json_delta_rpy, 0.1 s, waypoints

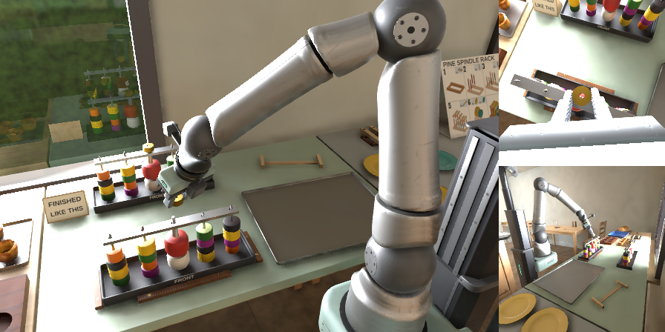R 362 -337 200, 20 -46 -87, -92 -40 0, 31. Base. Camera 467 358 718, -31 -79 -53, -93 36 1

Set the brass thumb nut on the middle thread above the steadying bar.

{"arm": {"position": {"x": 9.8, "y": 13.1, "z": -9.8}, "rotation": {"roll": 0.0, "pitch": 0.1, "yaw": 2.8}, "grip": 0.24}, "base": {"forward": 0.4, "left": 0.0, "turn_left": 0.0}}
